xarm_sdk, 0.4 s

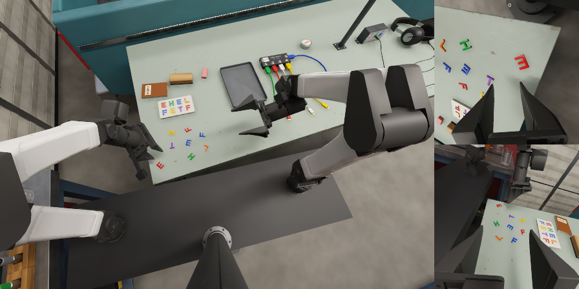R 270 -142 189, 1 93 -37, 98 6 18, 75. L 280 150 51, 15 -33 -93, -32 88 -36, 42. Camera 10 -13 682, 37 -9 -92, -23 -97 0
right.set_servo_cartesian([270.1, -142.4, 189.1, 154.2, -65.9, 117.5])
right.set_gripper_position(850)
left.set_servo_cartesian([280.5, 150.3, 51.3, -158.9, 1.4, -159.2])
left.set_gripper_position(476)

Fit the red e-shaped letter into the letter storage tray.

left.set_servo_cartesian([272.4, 149.1, 52.5, -161.4, 8.3, -174.1])
